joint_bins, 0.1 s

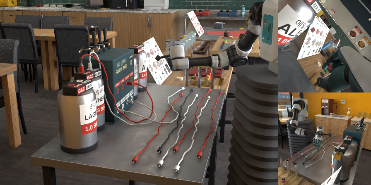R joints -2 45 90 -22 -90 80, 339 -653 164, -16 -50 -85, 16 -86 48, 12, tips 15 28 124, 15 65 125, 7 44 74, -10 40 66, -21 39 59. Torso joints 360. Base. Camera 686 1329 630, -8 -95 -30, -100 8 0

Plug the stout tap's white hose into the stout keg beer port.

119 133 126 136 136 117 33 128 128 128 128 128 128 128 128 128 128 128 128 128 128 128 128 128 128 128
